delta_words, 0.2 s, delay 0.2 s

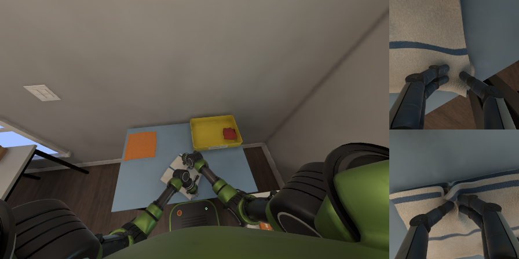R -45 978 330, 1 100 -1, 78 -1 -63, 5, tips 0 -8 144, 12 14 146, -12 15 146. L -21 978 150, -1 100 1, 80 2 -61, 17, tips 0 18 145, 12 -17 147, -12 -16 146. Base. Head -8 56. Camera 1779, 0 83 56, 100 0 0

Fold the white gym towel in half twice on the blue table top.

R down 1 near 1 tipaway 0 close 5t500510496i500493497m500490497 L left 1 up 14 near 2 tipaway 0 open 12t500512503i500501499m500499500 B500500500
